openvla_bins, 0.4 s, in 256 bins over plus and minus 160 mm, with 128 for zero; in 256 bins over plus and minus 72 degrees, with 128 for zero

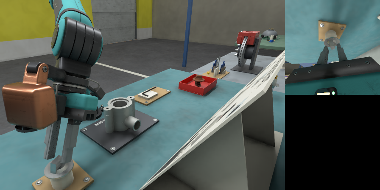R -164 115 346, -14 99 -9, 96 11 -25, 28. Camera 1165, 0 -91 -42

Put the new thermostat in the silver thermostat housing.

128 128 128 128 128 128 0
